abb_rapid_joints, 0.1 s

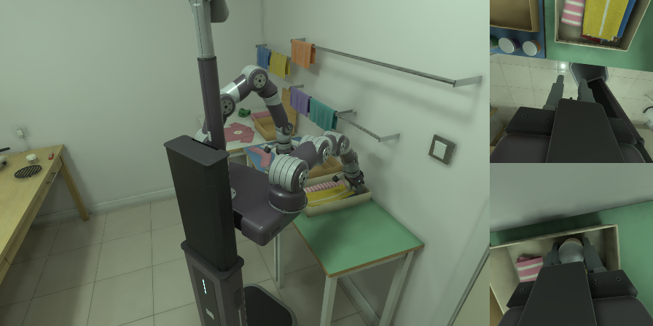R joints -3 85 7 43 -20 30 50, 658 -195 29, 29 -16 -94, -50 -87 -1, 43. L joints -20 22 30 104 1 23 -14, 387 66 192, 0 -1 -100, -55 -84 1, 30. Torso joints 792. Base. Camera -569 -632 927, 61 61 -50, 68 -73 -6
T_ROB_R: MoveAbsJ [-3.1,85.4,6.8,42.8,-20.3,29.8,49.6], vmax, fine, tool0;
T_ROB_R: g_MoveTo 42.9;
T_ROB_L: MoveAbsJ [-20.4,22.4,30.0,104.4,1.1,22.9,-14.0], vmax, fine, tool0;
T_ROB_L: g_MoveTo 30.2;
Set_torso [792.2];
Set_base [0.0,0.0,0.0];

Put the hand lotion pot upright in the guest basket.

T_ROB_R: MoveAbsJ [-3.1,85.1,7.0,43.1,-20.4,29.6,49.7], vmax, fine, tool0;
T_ROB_R: g_MoveTo 57.9;
Set_base [0.2,0.1,0.0];
